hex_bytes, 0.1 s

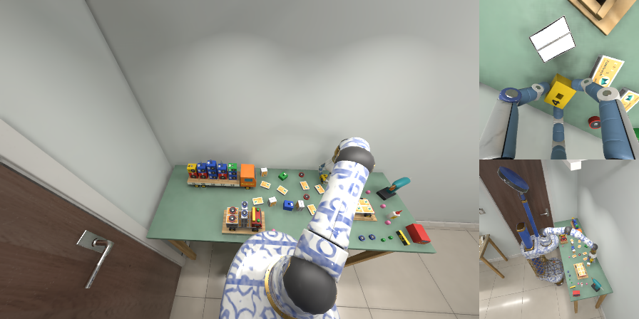R 502 767 535, 0 100 1, -100 0 -3, 43, tips 0 -26 147, 28 15 148, -28 14 148. Base. Camera 799, 0 75 66, 100 0 0

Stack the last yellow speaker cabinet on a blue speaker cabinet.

80A7F9805800800800CFB8008357E67B57C77DC84C7D57DC800800800
